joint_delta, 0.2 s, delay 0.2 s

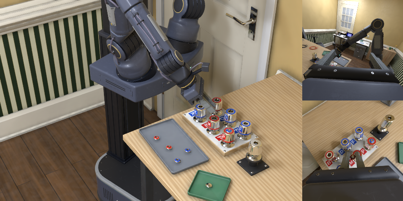R joints 4 16 -12 115 40 24 93, 499 -240 110, 53 36 -77, 56 -83 0, 19. L joints -15 -10 -9 121 69 72 80, 308 33 390, 6 -100 -7, -99 -7 13, 110. Torso joints 522. Camera 1257 -1405 1145, -54 60 -59, 76 65 -2

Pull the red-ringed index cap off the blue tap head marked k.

R520537511465520502477481
